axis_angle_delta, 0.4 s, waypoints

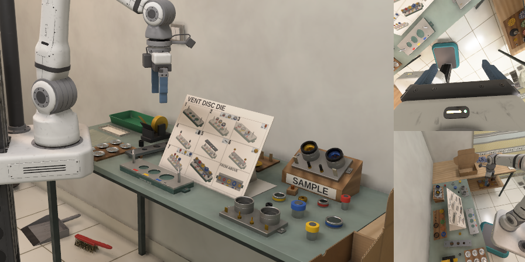R 358 -263 394, -1 0 -100, 1 -100 0, 110. Base. Camera 107 -1668 740, 24 92 -30, 97 -25 2

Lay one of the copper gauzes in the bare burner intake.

position: -0.7 -0.7 0.1; rotation: 0.16 -0.70 -0.70 0.8
base: 6.4 0.6 16.3
